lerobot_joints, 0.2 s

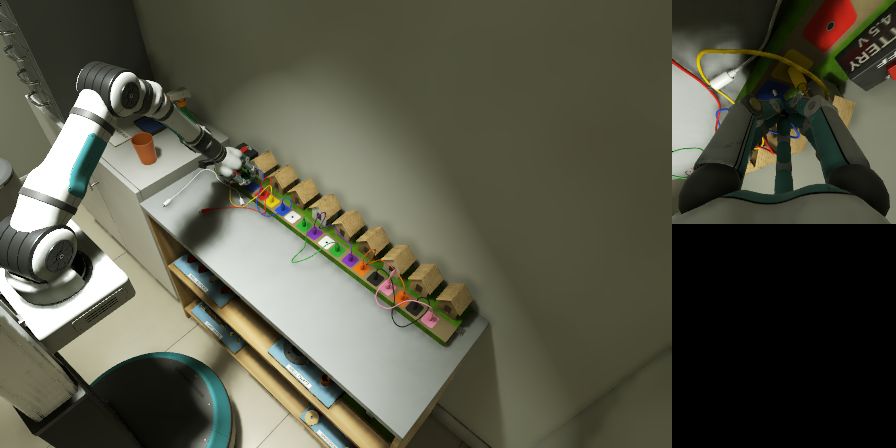R joints -22 56 92 -73 22 108, 712 160 74, 50 -19 -84, 80 -28 54, 11, tips 0 -13 147, 13 -4 147, 8 11 147, -8 11 147, -13 -4 146. Torso joints 774. Base. Camera 15 -776 1203, 51 39 -77, 66 -75 6
{"j1.pos": -21.5, "j2.pos": 55.8, "j3.pos": 91.9, "j4.pos": -72.9, "j5.pos": 22.3, "j6.pos": 107.7, "grip.pos": 7, "thumb_x.pos": 0.0, "thumb_y.pos": -13.4, "thumb_z.pos": 146.8, "index_x.pos": 12.8, "index_y.pos": -4.0, "index_z.pos": 146.7, "middle_x.pos": 8.3, "middle_y.pos": 10.8, "middle_z.pos": 146.6, "ring_x.pos": -8.0, "ring_y.pos": 10.6, "ring_z.pos": 146.7, "little_x.pos": -12.6, "little_y.pos": -4.2, "little_z.pos": 146.4, "t1.pos": 774.4, "forward.pos": 0.0, "left.pos": 0.0, "turn_left.pos": 0.0}

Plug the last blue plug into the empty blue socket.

{"j1.pos": -20.6, "j2.pos": 56.3, "j3.pos": 91.3, "j4.pos": -73.8, "j5.pos": 22.1, "j6.pos": 107.3, "grip.pos": 5, "thumb_x.pos": 0.0, "thumb_y.pos": -13.3, "thumb_z.pos": 146.8, "index_x.pos": 13.1, "index_y.pos": -3.8, "index_z.pos": 146.3, "middle_x.pos": 3.8, "middle_y.pos": 9.9, "middle_z.pos": 144.8, "ring_x.pos": -4.7, "ring_y.pos": 10.2, "ring_z.pos": 145.1, "little_x.pos": -12.2, "little_y.pos": -4.2, "little_z.pos": 146.1, "t1.pos": 774.4, "forward.pos": 0.0, "left.pos": -0.2, "turn_left.pos": 0.0}
